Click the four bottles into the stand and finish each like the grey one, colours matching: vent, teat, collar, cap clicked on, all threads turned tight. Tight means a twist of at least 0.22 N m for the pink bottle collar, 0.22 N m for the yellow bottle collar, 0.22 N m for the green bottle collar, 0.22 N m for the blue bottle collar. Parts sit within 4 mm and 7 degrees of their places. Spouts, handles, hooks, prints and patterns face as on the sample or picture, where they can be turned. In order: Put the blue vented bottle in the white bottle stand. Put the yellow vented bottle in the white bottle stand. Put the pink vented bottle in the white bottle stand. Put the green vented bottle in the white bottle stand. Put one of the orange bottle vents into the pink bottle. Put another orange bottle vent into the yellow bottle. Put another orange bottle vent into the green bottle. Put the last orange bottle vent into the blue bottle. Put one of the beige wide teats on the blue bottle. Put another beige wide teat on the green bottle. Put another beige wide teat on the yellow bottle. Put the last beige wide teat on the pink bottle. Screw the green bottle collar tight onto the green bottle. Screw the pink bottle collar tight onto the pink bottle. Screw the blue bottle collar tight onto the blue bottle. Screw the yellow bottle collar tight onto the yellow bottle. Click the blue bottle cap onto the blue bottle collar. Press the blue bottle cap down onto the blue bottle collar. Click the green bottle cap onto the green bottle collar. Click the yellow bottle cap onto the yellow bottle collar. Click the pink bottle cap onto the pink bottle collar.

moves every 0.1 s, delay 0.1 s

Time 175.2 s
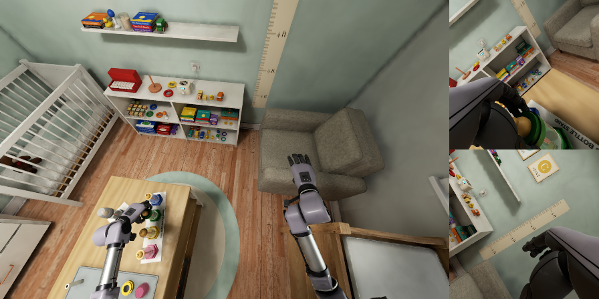C561 R577660313530582549481455587096t515488623i526605624m505606625r484606622l460602603e581649191 L392721274499600500456499410050t515486625i523421626m505421625r489459563l473462557e408645186

L500499500500549498500
L499499501499549499500
L499499501499550499500
L500499501499549499500
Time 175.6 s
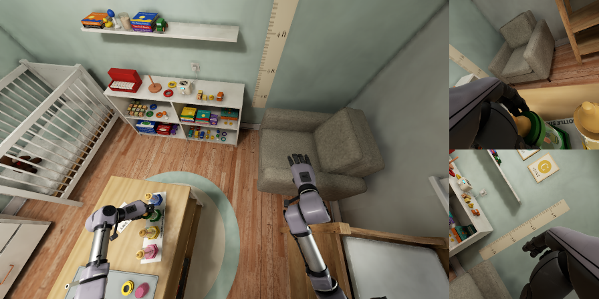C561 R577660313530582549481455587096t515488623i526605624m505606625r484606622l460602603e581649191 L391721274499600501407499462050t515486625i523421626m505421625r489459563l473462557e406644206

L500499501499549499500
L500499500499543500500
L501499500498533500500
L501499500498520500500
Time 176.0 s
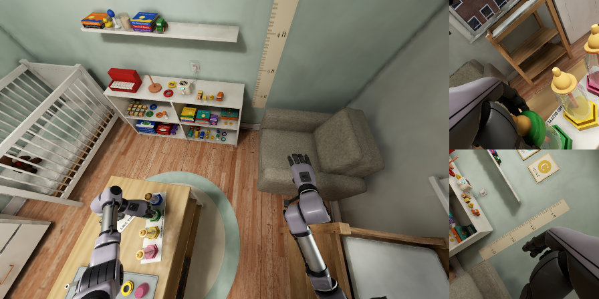C561 R577660313530582549481455587096t515488623i526605624m505606625r484606622l460602603e581649191 L391721274500600502402499521050t515486625i523421626m505421626r489459563l473462557e410642222

L500499501499508500500t501498500
L500499500
hold
Lt500496499i500502499
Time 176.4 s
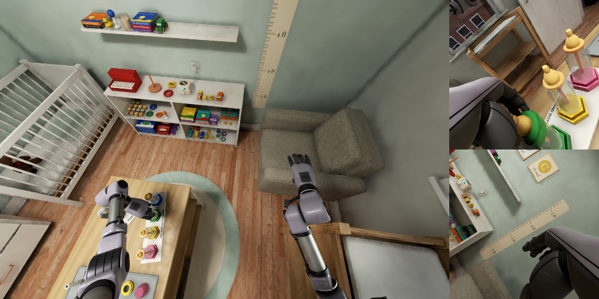C561 R577660313530582549481455587096t515488623i526605624m505606625r484606622l460602603e581649191 L392721274500600501408500538050t516487625i523421626m505422625r489459563l473462557e413640228

L500500500499504500500t500487498i499507499m500505499r500500499l500500499
L500500500500509500500t501476495i499512498m500511497r500500498l500500498
L500499500500513500500t502468492i499516497m500515496r500500497
L500499500500515500500l500500498
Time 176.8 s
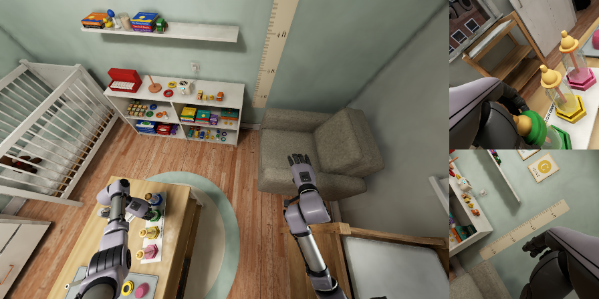C561 R577660313530582549481455587096t515488623i526605624m505606625r484606622l460602603e581649191 L392721274500600501411500546047t516485624i523422625m505423625r489459561l473462555e413640230

L500499500500514500500t502467492i499517497m500516496r500499497l500499498
L500499500500512501500l500499498
L499499500500511501500m500515496r500499497l500499498
L499500499499511500500
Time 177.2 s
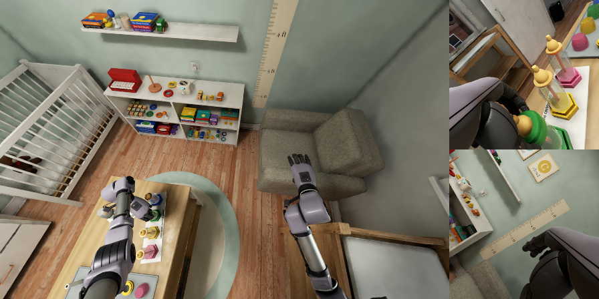C561 R577660313530582549481455587096t515488623i526605624m505606625r484606622l460602603e581649191 L392721274500600501421499562046t517484625i523422625m505424625r488458558l473461553e416639234

L499500499499508500500
L499500500500499500500t499468491i499518497r500499499l500499499
hold
hold
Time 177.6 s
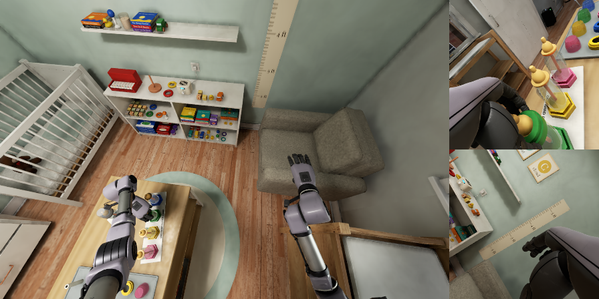C561 R577660313530582549481455587096t515488623i526605624m505606625r484606622l460602603e581649191 L391721274500600501424500565046t517484625i523422625m505424625r488457556l472460552e417639236

hold
hold
L500500500500503500500
L500500500500505500500
L500500500500507500500
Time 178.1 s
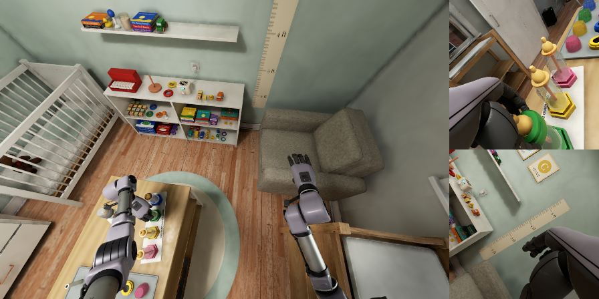C561 R577660313530582549481455587096t515488623i526605624m505606625r484606622l460602603e581649191 L392721275501600501425500567046t517484624i523422626m505424626r488457556l472460551e417638236

L500500500500499500500
Lt497468491
hold
L500500500
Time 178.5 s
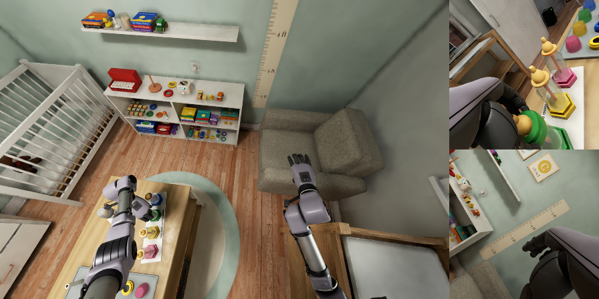C561 R577660313530582549481455587096t515488623i526605624m505606625r484606622l460602603e581649191 L392721274501600501424500565048t516485625i523421626m505423626r488457556l472460551e417638236

hold
Lt499479496i499512498m500510497
Lt500495500i500503500m500503500
Lt500501500i500499500m500499500
hold
Lt499500500i500499500m500499500
Lt499500500m500499500
Lt499503500i500497500m500497500
Lt500507500i501493500m500493500r500502504l500501503
Lt500509500i501490500m500490500r500501505l500501504
Lt500506500i501494500m500494500r500501505l500501504
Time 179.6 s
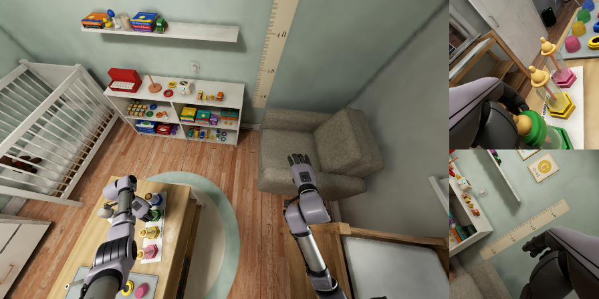C561 R577660313530582549481455587096t515488623i526605624m505606625r484606622l460602603e581649191 L391721274501600501425500566056t515489625i524417626m505418626r488457557l472460552e417638236

Lt499502500i500499500r500501505l500501504
Li500502500r500501505l500501504
Lr500501504l500501503
Ll500501502
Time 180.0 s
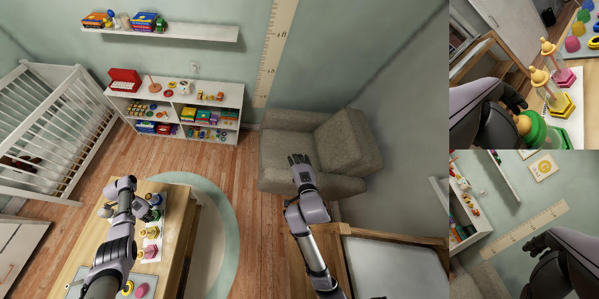C561 R577660313530582549481455587096t515488623i526605624m505606625r484606622l460602603e581649191 L391721274501600501425500566067t515495625i524412626m505412626r489459564l473462557e417638236

L500496500
L500485500500498500500
L494476498500496500500
L478477491500491500500
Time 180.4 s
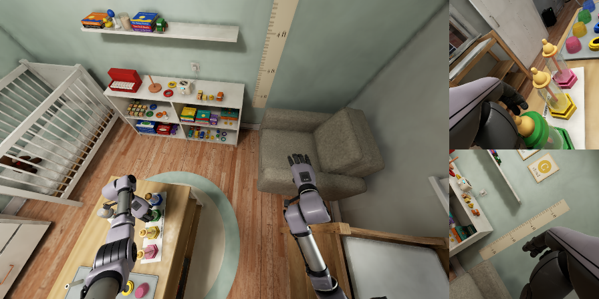C561 R577660313530582549481455587096t515488623i526605624m505606625r484606622l460602603e581649191 L391717275500600501424500565067t515494625i524412626m505412626r489460566l473462559e416640231

L463483485500487500500
L455490478500486500500
L457496473500486499500
L459500467500485499500
